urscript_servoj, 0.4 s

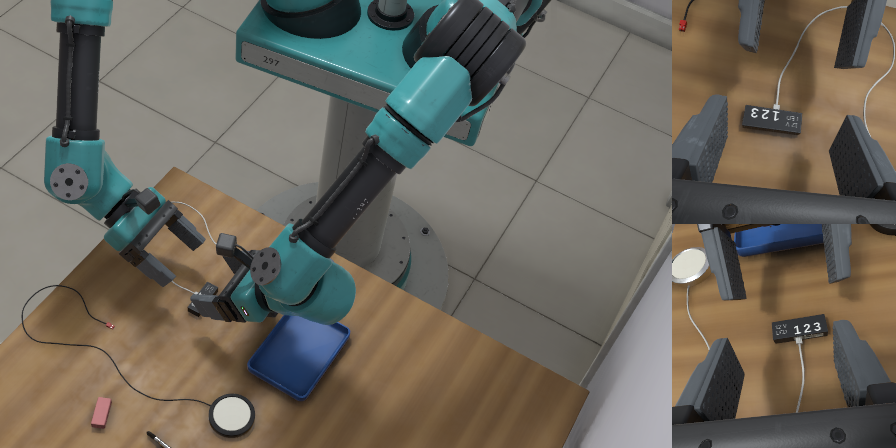R joints 2 54 87 57 51 51, 659 -87 62, 10 87 -48, 99 -11 0, 68. L joints -8 60 77 46 53 61, 673 -13 59, -9 -82 -57, -99 10 0, 78. Camera 1417 344 1278, -60 -16 -79, -37 92 10
servoj([0.0423, 0.9448, 1.5106, 0.9991, 0.8957, 0.8824]) # right
rq_move(70) # right
servoj([-0.1385, 1.0495, 1.3506, 0.8044, 0.9291, 1.0647]) # left
rq_move(45) # left

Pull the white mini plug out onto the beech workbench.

servoj([0.0479, 0.9770, 1.4859, 1.0008, 0.8950, 0.8718]) # right
rq_move(215) # right
servoj([-0.1516, 1.1077, 1.3130, 0.8214, 0.9043, 1.0469]) # left
rq_move(80) # left
